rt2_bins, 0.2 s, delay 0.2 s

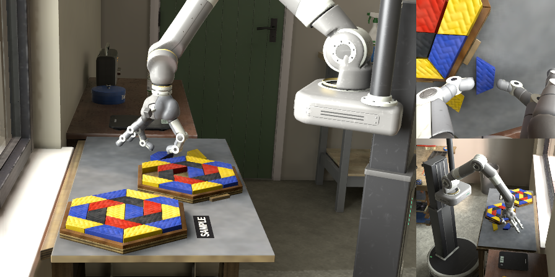R 569 133 879, 0 0 -100, 100 -2 0, 43, tips 0 -34 158, 30 124 157, 0 32 160, -30 125 157. Base. Camera -270 1809 1465, 36 -89 -28, -92 -39 5

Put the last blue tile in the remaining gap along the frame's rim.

0 128 128 127 128 128 128 207 128 128 128 128 128 128 128 126 128 128 128 128 128 128 128
